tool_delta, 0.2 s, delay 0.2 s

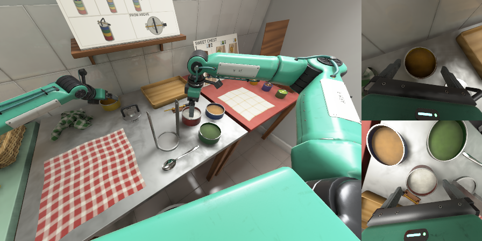R 64 385 455, 1 100 0, -25 1 -97, 110. L -419 410 550, 0 75 66, 100 0 0, 110. Base. Camera 484, 0 73 68, 100 0 0

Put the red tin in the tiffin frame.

R500500500500500500500 L502498502500500500500 B500500500
